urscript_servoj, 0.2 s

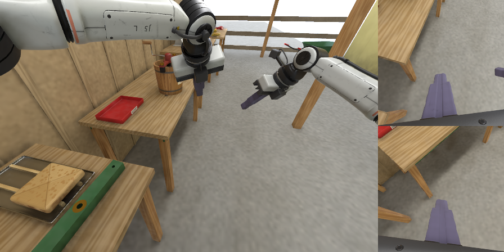R joints 85 36 -69 57 89 -70 -2, 710 -232 972, 44 38 -82, 40 -90 -20, 0. L joints 119 2 -111 65 -84 63 77, 651 -35 1064, 57 -9 -82, 14 -97 21, 0. Torso joints 316. Base. Head 0 38. Camera 158 0 1298, 79 0 -62, 0 -100 0
servoj([1.4773, 0.6258, -1.2015, 1.0034, 1.5589, -1.2143, -0.0366]) # right
rq_move(255) # right
servoj([2.0838, 0.0271, -1.9452, 1.1396, -1.4579, 1.1049, 1.3385]) # left
rq_move(255) # left
set_torso([0.316])
set_base([0.000, 0.000, 0.0000])
set_head([0.0016, 0.6632])

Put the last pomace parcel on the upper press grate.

servoj([1.4769, 0.6315, -1.2013, 1.0145, 1.5576, -1.2128, -0.0307]) # right
servoj([2.0878, 0.0295, -1.9456, 1.1479, -1.4601, 1.1041, 1.3446]) # left
set_base([0.011, 0.000, -0.0001])
